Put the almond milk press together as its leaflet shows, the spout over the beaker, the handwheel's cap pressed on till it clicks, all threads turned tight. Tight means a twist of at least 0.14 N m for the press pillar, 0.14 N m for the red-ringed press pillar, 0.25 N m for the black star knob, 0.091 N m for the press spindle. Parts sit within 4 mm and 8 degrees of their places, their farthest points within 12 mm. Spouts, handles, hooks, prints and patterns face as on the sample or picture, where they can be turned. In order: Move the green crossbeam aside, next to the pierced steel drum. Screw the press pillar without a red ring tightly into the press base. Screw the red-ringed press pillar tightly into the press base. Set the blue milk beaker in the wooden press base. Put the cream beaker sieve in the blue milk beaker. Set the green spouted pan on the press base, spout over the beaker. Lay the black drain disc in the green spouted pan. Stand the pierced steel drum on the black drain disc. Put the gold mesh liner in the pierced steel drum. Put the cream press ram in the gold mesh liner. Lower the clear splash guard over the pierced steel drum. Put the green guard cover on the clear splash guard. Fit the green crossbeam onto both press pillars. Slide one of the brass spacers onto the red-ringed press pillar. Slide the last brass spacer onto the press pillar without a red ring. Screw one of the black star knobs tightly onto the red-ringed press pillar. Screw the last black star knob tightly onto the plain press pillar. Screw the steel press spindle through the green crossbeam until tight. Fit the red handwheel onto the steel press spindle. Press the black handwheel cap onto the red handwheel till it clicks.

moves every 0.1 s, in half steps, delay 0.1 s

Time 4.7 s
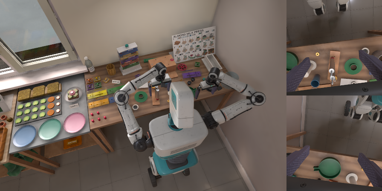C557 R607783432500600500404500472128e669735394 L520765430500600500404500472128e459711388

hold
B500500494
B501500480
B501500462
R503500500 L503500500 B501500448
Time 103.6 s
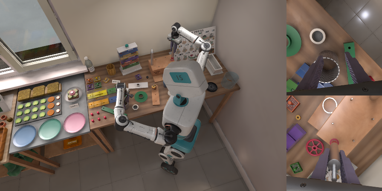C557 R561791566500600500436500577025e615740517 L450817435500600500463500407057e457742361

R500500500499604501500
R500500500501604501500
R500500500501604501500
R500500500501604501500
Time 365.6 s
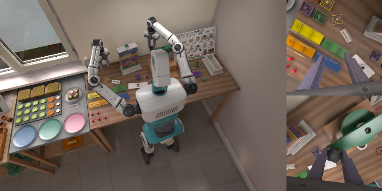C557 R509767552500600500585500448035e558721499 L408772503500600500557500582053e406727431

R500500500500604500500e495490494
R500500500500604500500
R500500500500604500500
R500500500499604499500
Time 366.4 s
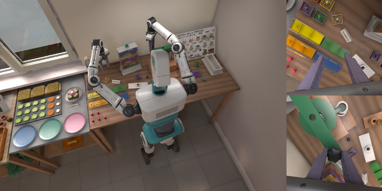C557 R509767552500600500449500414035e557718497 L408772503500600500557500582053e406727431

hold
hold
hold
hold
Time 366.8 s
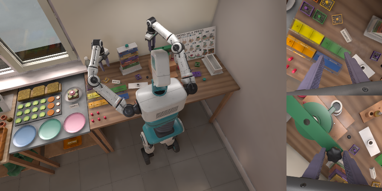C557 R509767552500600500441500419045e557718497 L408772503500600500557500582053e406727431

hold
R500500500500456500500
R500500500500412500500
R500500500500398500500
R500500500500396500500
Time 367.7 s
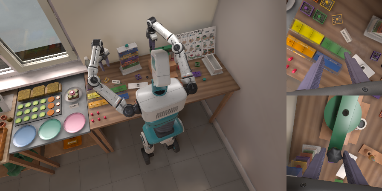C557 R509767552500600500546500411045e557720498 L408772503500600500557500582053e406727431

R500500500500396500500
R500500500500396500500
R500500500500396500500
R500500500500396500500
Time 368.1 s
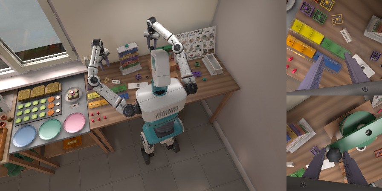C557 R509767552500600499596500470045e557721499 L408772503500600500557500582053e406727431

R500500500500396500500
R500500500500396500500
R500500500500396500500
R500500500500396500500
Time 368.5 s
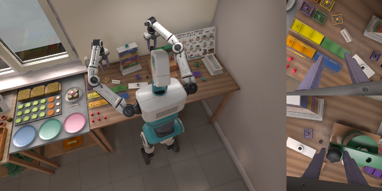C557 R509767552500600500588500547045e558723500 L408772503500600500557500582053e406727431

R500500500500396500500
R500500500500398500500e504500499
R500500500499398501500
R500500500499396501500
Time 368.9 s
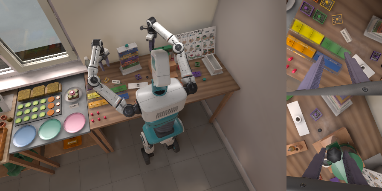C557 R509767552501600500530500596045e558723501 L408772503500600500557500582053e406727431

R500502500500396500500
R500500500500396500500
R500500500500396500500
R500500500500396500500
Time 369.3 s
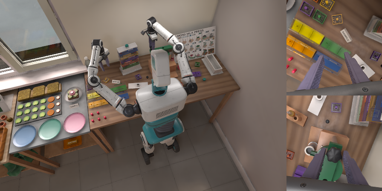C557 R509767552500600500453500588045e558724502 L408772503500600500557500582053e406727431

R500500500500396500500
R500500500500396500500
R500500500500396500500
R500500500500396500500
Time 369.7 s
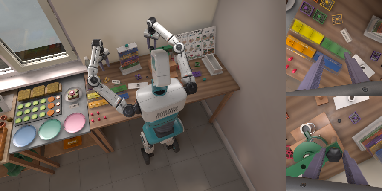C557 R509767552500600500404500529045e559725502 L408772503500600500557500582053e406727431

R500500500500396500500e499498499
R500500500500404500500
R500500500500440500500
hold
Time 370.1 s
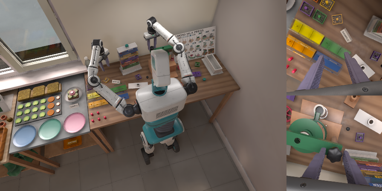C557 R509767552500600500411500455045e559726502 L408772503500600500557500582053e406727431

hold
R500500500500500500485
hold
hold
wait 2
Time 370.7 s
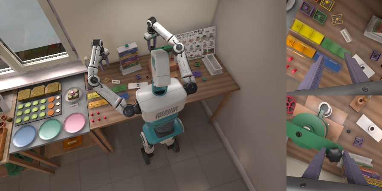C557 R509767552500600500416500446045e559726503 L408772503500600500557500582053e406727431

hold
hold
R500500500500500500493
R500500500500500500504
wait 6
R500500500500544500500
R500500500500588500500
R500500500500602500500
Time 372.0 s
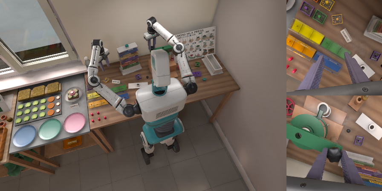C557 R509767552500600500406500467035e559726502 L408772503500600500557500582053e406727431

R500500500500602500500
R500500500500604500500
R500500500499604499500
R500500500499604499500
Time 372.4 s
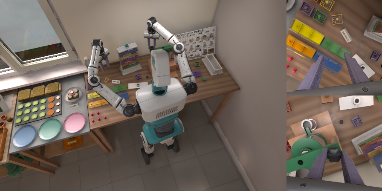C557 R509767552500600500406500534035e559725502 L408772503500600500557500582053e406727431

R500500500500604500500
R500500500500604500500e500490494
R500500500499604499500
R500500500500604500500
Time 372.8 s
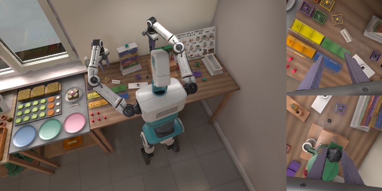C557 R509767552500600500457500590035e559724502 L408772503500600500557500582053e406727431

R500500500500604500500
R500500500499604499500
R500500500500604500500
R500500500500604500500
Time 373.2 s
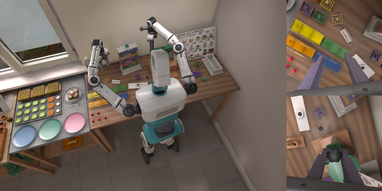C557 R509767552500600500534500594035e559723501 L408772503500600500557500582053e406727431

R500500500500604500500
R500500500500604500500
R500500500500604500500e497490494
R500500500500604500500
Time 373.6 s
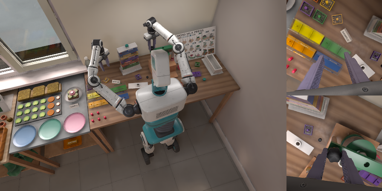C557 R509767552500600500591500542035e558723500 L408772503500600500557500582053e406727431

R500500500500604500500
R500500500500604500500
R500500500500604500500
R500500500500604500500
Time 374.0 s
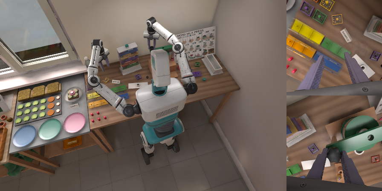C557 R509767552500600500590500457035e558721499 L408772503500600500557500582053e406726431

R500500500500604500500
R500500500500602500500
R500500500500602500500
R500500500500604500500e495490491
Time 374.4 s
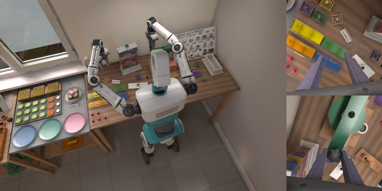C557 R509767552500600500543500410035e558720499 L408772503500600500557500582053e406726431

R500500500500600500500
R500500500500572500500
R500500500500542500500
R500500500500530500500
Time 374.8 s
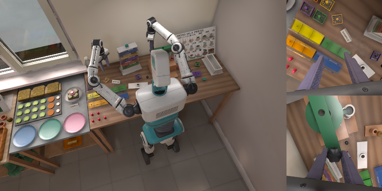C557 R509767552500600500477500403035e557719497 L408772503500600500557500582053e406727431

R500500500500530500500
R500500500500530500500
R500500500500530500500
R500500500500532500500
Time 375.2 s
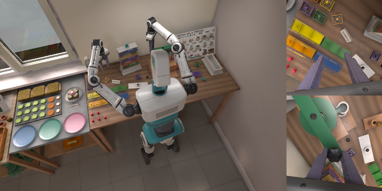C557 R509767552500600500458500409035e557718497 L408772503500600500557500582053e406726431

R500500500500530500500
R500500500500520500500
hold
hold
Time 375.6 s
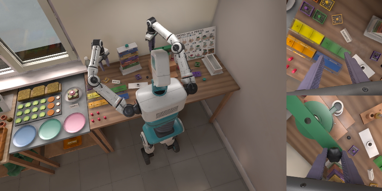C557 R509767552500600500444500417035e557718497 L408772503500600500557500582053e406726431

R500500500500508500515
hold
hold
hold
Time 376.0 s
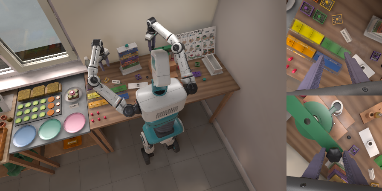C557 R509767552500600500443500418050e557718497 L408772503500600500557500582053e406726431

R500500500
hold
hold
R500474500500486500500
R500450497500472500500
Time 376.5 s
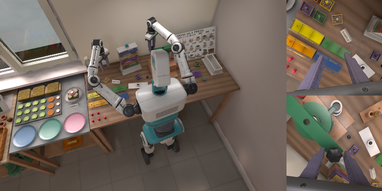C557 R509767552500600500441500419050e557718497 L408772503500600500557500582053e406726431

R500446473501462499500
R501456445501456499500
R503470424501454499500
R505488411501454499500
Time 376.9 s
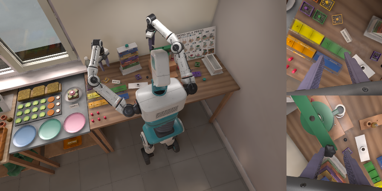C557 R509757547500600501465501406050e557714494 L408772503500600500557500582053e406727431

R504498404501454499500e572450463
R503502400501456499500
R500508397501456499500
R501512398500454497500
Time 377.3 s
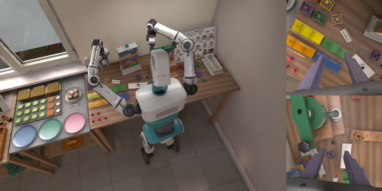C557 R510755526501600503499503400050e573703486 L408772503500600500557500582053e406726431

R504522401502452496500
R503536405502450496500
R502552414499446496500
R502566425499444496500
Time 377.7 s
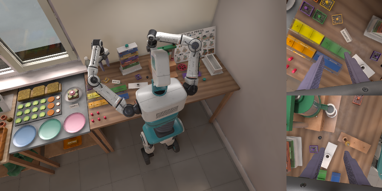C557 R510760504502600506535505407050e582699481 L408772503500600500557500582053e406727431

R503580441499444496500
R501590453499446496500
R500596467497448497500
R501600480497450497500
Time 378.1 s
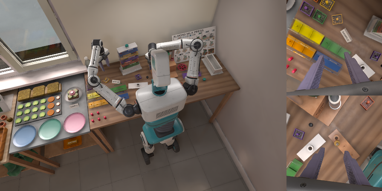C557 R511777491503600508571504429050e584702485 L408772503500600500557500582053e406726431

R500600489497454497500e482530533
R499600496497456497500
R499594499500460497500
R500584500499466499500
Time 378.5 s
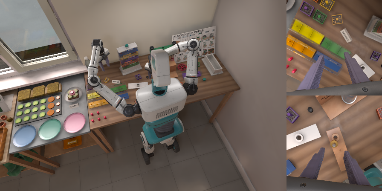C557 R511802488503600507593500463050e578711494 L408772503500600500557500582053e406727431

R500564500499478499500
R501544501
R500522500
hold
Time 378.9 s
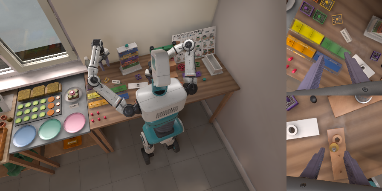C557 R511814488503600507597499476050e575715498 L408772503500600500557500582053e406727431

hold
hold
hold
R501518501501500501500
R501536501500500503500
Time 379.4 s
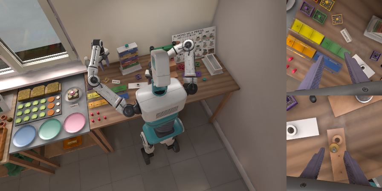C557 R511815488503600507597499475050e575715498 L408772503500600500557500582053e406727431

R500546503
R501546504
R500540503
R501532501
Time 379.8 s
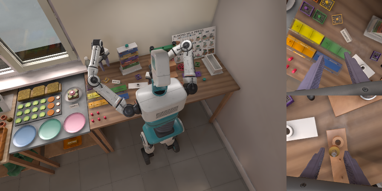C557 R511825488502600507597500475050e572719501 L408772503500600500557500582053e406727431

R500518500
R500506500
hold
R500500500500500500475
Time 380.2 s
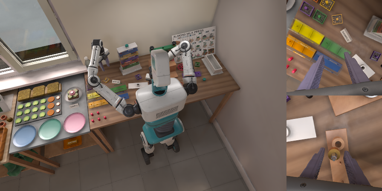C557 R511828489502600507597500475050e571721502 L408772503500600500557500582053e406727431

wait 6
R500500500500500500493
R500500500500500500504
hold
hold
hold
hold
R500478500
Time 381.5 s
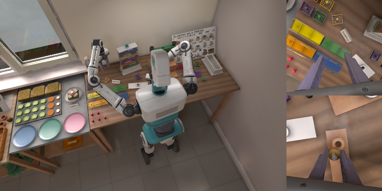C557 R511828488502600507597500475030e571721502 L408772503500600500557500582053e406727431

R500456500
R501438501
R500428503500496500500e528470480
R501428507500474497500
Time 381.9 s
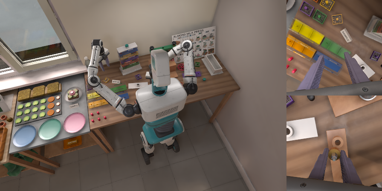C557 R511820489501600507597500475030e575717500 L408772503500600500557500582053e406727431

R504430516499450496500
R509426527499436496500
R513422537499432496500
R515418543499428496500
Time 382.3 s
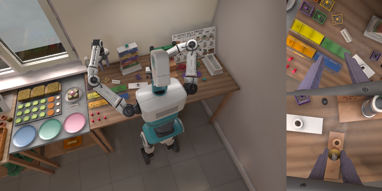C557 R512804492501600507600498507030e583715498 L408772503500600500557500582053e406726431

R517418545499428496500
R516418547499428496500
R516418550497428494500
R518420552497428494500e510502499
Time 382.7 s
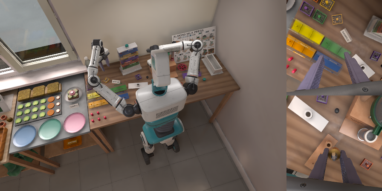C557 R516786502501600506582496558030e590718498 L408772503500600500557500582053e406726431

R518422552497426497500e504500499
R518426552499426499500e499502501
R518434552500428497500e493500501
R516442553500428497500e489486491
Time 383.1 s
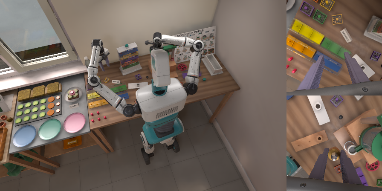C557 R520768513500600504539496592030e591718499 L408772503500600500557500582053e406727431

R515448552500428497500e488474484
R516454550500428497500e485474484
R518460552500426497500e484476485
R518468552499426499500e481482488
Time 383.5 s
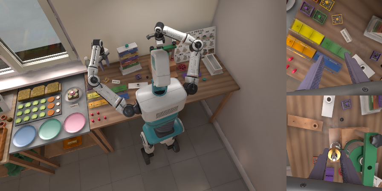C557 R523757524501600503486497599030e589714496 L408771503500600500557500582053e406726431

R518474552499428499500e479486492
R518482552500428497500e477498502
R518488552501426499500e477502505
R518496552499426499500e476504506
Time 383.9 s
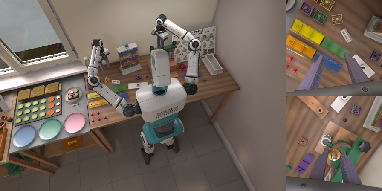C557 R527751536500600502437499577030e584712495 L408771503500600500557500582053e406726431

R516498553499428499500e471510510
R516500550501428499500
R516502550500426500500
R516502550500426500500
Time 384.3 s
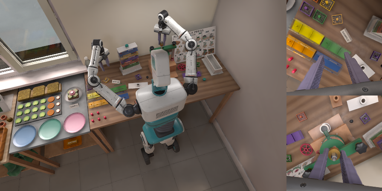C557 R531750547500600501406500533030e579714497 L408772503500600500557500582053e406727431

R516506547500428500500
R514512539501434499500
R510518529501444499500
R505522517501466499500e497506503
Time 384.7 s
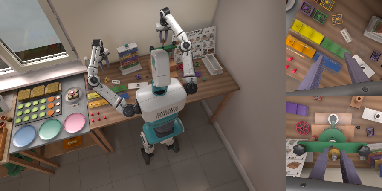C557 R535752558500600500403499475030e570720501 L408772503500600500557500582053e406727431

R501524507e515502502
R500516500500498500500e517500504
hold
hold
